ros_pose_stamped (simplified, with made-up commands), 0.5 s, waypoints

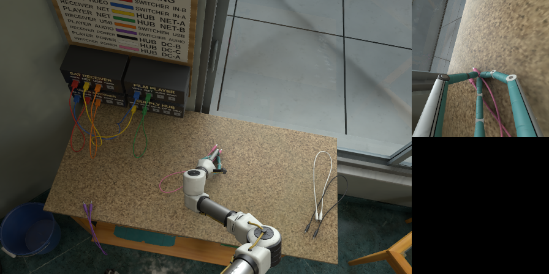R 711 -299 14, 68 -30 -67, -61 27 -74, 5, tips 0 -13 199, 7 1 199, -7 1 199. Base. Camera 99 -202 1419, 45 -3 -89, 11 -99 8
pose: {position: {x: 0.7108, y: -0.2990, z: 0.0142}, orientation: {x: -0.500, y: 0.766, z: -0.339, w: 0.222}}
gripper: {position: 0.0054}
thumb: {thumb_x: 0.0000, thumb_y: -0.0130, thumb_z: 0.1995}
index: {index_x: 0.0070, index_y: 0.0013, index_z: 0.1986}
middle: {middle_x: -0.0070, middle_y: 0.0014, middle_z: 0.1988}
base: {forward: 0.0000, left: 0.0000, turn_left: 0.000}

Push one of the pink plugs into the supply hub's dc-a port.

pose: {position: {x: 0.6964, y: -0.2845, z: 0.0724}, orientation: {x: -0.504, y: 0.763, z: -0.336, w: 0.226}}
gripper: {position: 0.0026}
thumb: {thumb_x: 0.0000, thumb_y: -0.0136, thumb_z: 0.1995}
index: {index_x: -0.0046, index_y: 0.0007, index_z: 0.1950}
middle: {middle_x: 0.0046, middle_y: 0.0002, middle_z: 0.1950}
base: {forward: 0.0000, left: -0.0001, turn_left: 0.000}
